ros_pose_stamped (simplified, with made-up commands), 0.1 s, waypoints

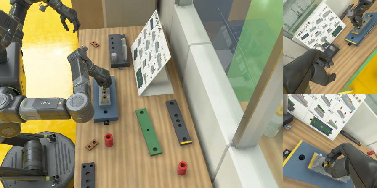R 483 -51 80, 0 0 -100, 97 -26 0, 9, tips 14 34 124, 24 58 126, 6 58 125, -10 42 56, -22 42 51. L 372 273 222, 0 0 -100, -90 43 0, 23, tips 15 -28 125, 24 -66 125, 7 -66 125, -10 -40 66, -21 -39 59. Base. Camera 384 -1108 1163, 19 65 -74, 97 -26 1
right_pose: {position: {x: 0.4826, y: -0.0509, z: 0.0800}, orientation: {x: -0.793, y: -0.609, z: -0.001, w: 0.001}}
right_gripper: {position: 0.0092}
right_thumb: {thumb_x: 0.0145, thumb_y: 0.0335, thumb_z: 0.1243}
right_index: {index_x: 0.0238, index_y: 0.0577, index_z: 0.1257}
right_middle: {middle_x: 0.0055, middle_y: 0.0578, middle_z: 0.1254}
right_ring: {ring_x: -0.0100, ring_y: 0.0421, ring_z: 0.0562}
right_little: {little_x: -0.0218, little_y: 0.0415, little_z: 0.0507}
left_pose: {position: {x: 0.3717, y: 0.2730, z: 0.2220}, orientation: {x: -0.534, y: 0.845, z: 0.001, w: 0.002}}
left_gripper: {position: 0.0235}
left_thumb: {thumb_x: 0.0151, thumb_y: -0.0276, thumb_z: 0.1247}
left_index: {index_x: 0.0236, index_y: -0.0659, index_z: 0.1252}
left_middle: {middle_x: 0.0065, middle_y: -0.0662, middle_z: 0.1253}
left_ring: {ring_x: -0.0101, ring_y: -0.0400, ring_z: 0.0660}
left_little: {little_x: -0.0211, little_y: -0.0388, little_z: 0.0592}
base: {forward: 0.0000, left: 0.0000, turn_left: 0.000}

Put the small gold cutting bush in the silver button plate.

right_pose: {position: {x: 0.4837, y: -0.0500, z: 0.0798}, orientation: {x: -0.790, y: -0.614, z: -0.003, w: -0.001}}
right_gripper: {position: 0.0000}
right_thumb: {thumb_x: 0.0152, thumb_y: 0.0484, thumb_z: 0.1194}
right_index: {index_x: 0.0223, index_y: 0.0504, index_z: 0.1224}
right_middle: {middle_x: 0.0054, middle_y: 0.0505, middle_z: 0.1222}
right_ring: {ring_x: -0.0101, ring_y: 0.0423, ring_z: 0.0560}
right_little: {little_x: -0.0213, little_y: 0.0411, little_z: 0.0515}
left_pose: {position: {x: 0.3716, y: 0.2728, z: 0.2222}, orientation: {x: -0.534, y: 0.845, z: 0.002, w: 0.002}}
left_gripper: {position: 0.0245}
left_thumb: {thumb_x: 0.0147, thumb_y: -0.0284, thumb_z: 0.1247}
left_index: {index_x: 0.0240, index_y: -0.0665, index_z: 0.1253}
left_middle: {middle_x: 0.0064, middle_y: -0.0667, middle_z: 0.1253}
left_ring: {ring_x: -0.0102, ring_y: -0.0401, ring_z: 0.0657}
left_little: {little_x: -0.0208, little_y: -0.0388, little_z: 0.0592}
